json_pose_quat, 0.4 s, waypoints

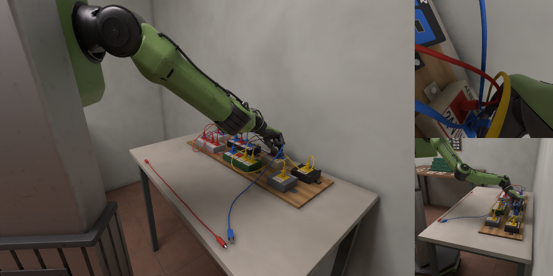R 354 -677 871, -45 -35 -82, 61 -79 1, 1, tips 13 38 122, 15 62 126, 6 45 62, -10 37 59. Base. Camera -440 -342 1258, 93 -1 -36, -3 -100 -2
{"arm": {"position": [0.354, -0.677, 0.871], "rotation": [0.099, 0.903, 0.306, -0.285], "gripper": 0.001, "thumb": [0.013, 0.038, 0.122], "index": [0.015, 0.062, 0.126], "middle": [0.006, 0.045, 0.062], "ring": [-0.010, 0.037, 0.059]}, "base": [0.000, 0.000, 0.000]}

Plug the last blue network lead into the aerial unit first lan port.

{"arm": {"position": [0.351, -0.675, 0.856], "rotation": [0.093, 0.901, 0.315, -0.285], "gripper": 0.000, "thumb": [0.019, 0.068, 0.107], "index": [0.023, 0.026, 0.107]}}
